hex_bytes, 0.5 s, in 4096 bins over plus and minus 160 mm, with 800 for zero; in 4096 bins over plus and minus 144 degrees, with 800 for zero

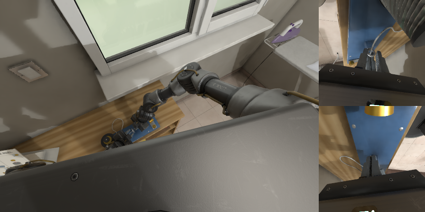R -158 789 226, -40 91 -13, 67 19 -72, 2. L -190 772 186, 15 75 64, -59 -45 67, 23. Base. Camera 848, 0 90 44, 100 0 0

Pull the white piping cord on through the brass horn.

9CD8996F781B864865FF86538827CF81F813847B90800800800
